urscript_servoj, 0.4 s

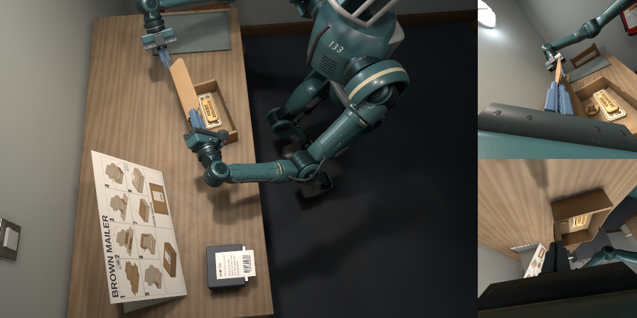R joints 79 31 -56 51 105 -93 -69, 605 -178 1022, -2 68 -74, -100 0 2, 2. L joints 53 17 -14 66 111 -84 67, 580 85 1103, 2 -100 0, -65 -1 -76, 2. Torso joints 372. Base. Camera 647 688 2083, -13 -39 -91, -94 33 0
servoj([1.3746, 0.5364, -0.9748, 0.8974, 1.8410, -1.6212, -1.1982]) # right
rq_move(250) # right
servoj([0.9336, 0.2974, -0.2500, 1.1554, 1.9403, -1.4578, 1.1688]) # left
rq_move(250) # left
set_torso([0.372])
set_base([0.000, 0.000, 0.0000])

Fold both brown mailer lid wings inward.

servoj([1.3932, 0.5424, -1.0184, 0.8919, 1.8766, -1.6129, -1.1999]) # right
rq_move(255) # right
servoj([0.8906, 0.2950, -0.2292, 1.1969, 1.9186, -1.4534, 0.7078]) # left
rq_move(251) # left
